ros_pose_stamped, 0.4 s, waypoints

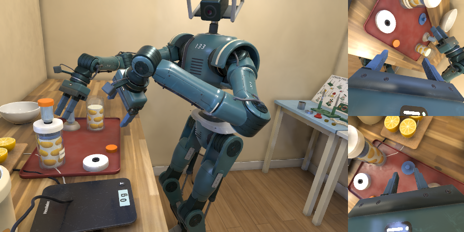R 650 44 109, 49 29 -82, 47 -88 -2, 40. L 495 243 185, 21 -58 -79, 21 -76 62, 92. Base. Camera 641 919 432, -42 -84 -35, -91 42 8
right_pose: {position: {x: 0.6500, y: 0.0436, z: 0.1086}, orientation: {x: -0.926, y: -0.230, z: -0.287, w: 0.083}}
right_gripper: {position: 0.0405}
left_pose: {position: {x: 0.4946, y: 0.2428, z: 0.1850}, orientation: {x: 0.935, y: 0.134, z: 0.065, w: 0.321}}
left_gripper: {position: 0.0920}
base: {forward: 0.0000, left: 0.0000, turn_left: 0.000}

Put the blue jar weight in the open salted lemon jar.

right_pose: {position: {x: 0.6585, y: 0.0471, z: 0.1002}, orientation: {x: -0.929, y: -0.209, z: -0.298, w: 0.066}}
left_pose: {position: {x: 0.5351, y: 0.2394, z: 0.1187}, orientation: {x: 0.934, y: 0.333, z: 0.004, w: 0.128}}
base: {forward: -0.0002, left: 0.0000, turn_left: 0.000}
